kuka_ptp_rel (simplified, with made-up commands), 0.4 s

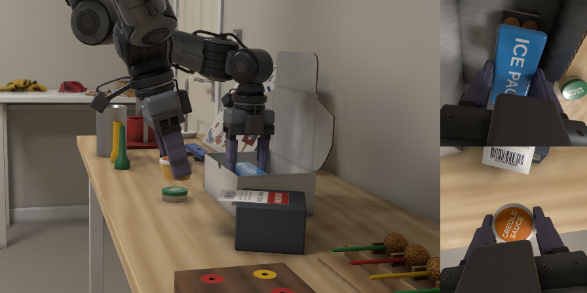R joints 4 64 -66 126 -18 -61 95, 240 -243 988, 29 0 -96, 0 -100 0, 54. L joints 16 -8 -34 64 -18 -82 -38, 434 -32 932, 0 1 -100, -100 0 0, 55. Torso joints 771. Base. Camera 29 -1175 1186, 29 94 -17, 96 -29 3

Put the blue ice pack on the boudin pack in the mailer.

R: GRIP(53.1)
L: PTP_REL {A1 1.45, A2 -0.33, A3 -1.28, A4 -5.53, A5 1.29, A6 4.26, A7 0.27}
L: GRIP(65.7)
